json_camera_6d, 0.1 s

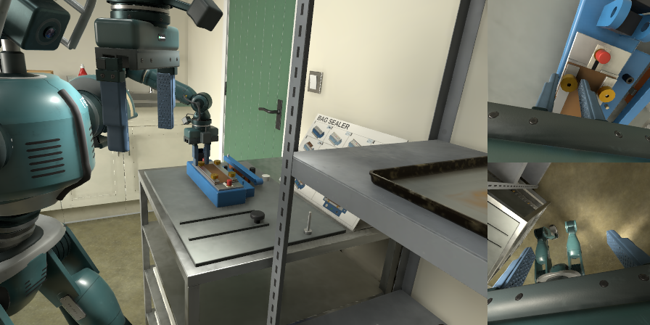R -121 -42 416, -5 95 31, -21 30 -93, 110. L -151 -4 1196, -5 94 32, 84 -14 52, 31. Base. Camera 481, 5 -95 -31
{"right": {"position": [-0.121, -0.042, 0.416], "rotation": [0.977, 0.115, -0.179, -0.206, 0.297, -0.932], "gripper": 0.110}, "left": {"position": [-0.151, -0.004, 1.196], "rotation": [-0.537, -0.297, 0.789, 0.842, -0.136, 0.521], "gripper": 0.031}, "base": [0.000, 0.000, 0.000]}

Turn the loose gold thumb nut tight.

{"right": {"position": [-0.121, -0.042, 0.416], "rotation": [0.977, 0.115, -0.179, -0.205, 0.297, -0.933], "gripper": 0.110}, "left": {"position": [-0.150, -0.004, 1.196], "rotation": [-0.838, -0.211, 0.504, 0.545, -0.254, 0.799], "gripper": 0.031}, "base": [0.000, 0.000, 0.000]}
